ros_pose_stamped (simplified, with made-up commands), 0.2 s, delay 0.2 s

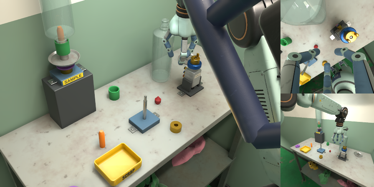R 434 -326 175, 1 0 -100, -99 -17 -1, 43, tips 0 -29 146, 26 15 146, -25 15 147. Base. Camera 31 428 705, 46 -62 -64, -79 -61 3
pose: {position: {x: 0.4339, y: -0.3263, z: 0.1752}, orientation: {x: -0.763, y: 0.646, z: -0.002, w: 0.002}}
gripper: {position: 0.0427}
thumb: {thumb_x: 0.0000, thumb_y: -0.0295, thumb_z: 0.1464}
index: {index_x: 0.0256, index_y: 0.0146, index_z: 0.1464}
middle: {middle_x: -0.0252, middle_y: 0.0146, middle_z: 0.1465}
base: {forward: 0.0000, left: 0.0000, turn_left: 0.000}

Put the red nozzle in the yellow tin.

pose: {position: {x: 0.4532, y: -0.2648, z: 0.1065}, orientation: {x: -0.817, y: 0.577, z: 0.001, w: 0.004}}
gripper: {position: 0.0434}
thumb: {thumb_x: 0.0000, thumb_y: -0.0297, thumb_z: 0.1464}
index: {index_x: 0.0257, index_y: 0.0149, index_z: 0.1460}
middle: {middle_x: -0.0255, middle_y: 0.0145, middle_z: 0.1461}
base: {forward: -0.0001, left: -0.0002, turn_left: 0.000}
